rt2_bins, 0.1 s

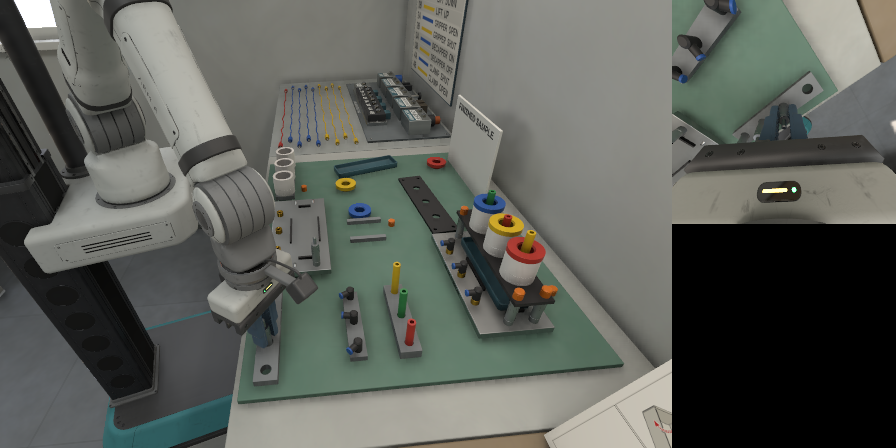R 260 -465 865, 0 1 -100, -76 -65 0, 13. Base. Camera 260 -814 1302, 25 76 -59, 94 -33 -3

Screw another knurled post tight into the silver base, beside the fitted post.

0 128 128 129 128 128 128 232 128 128 128
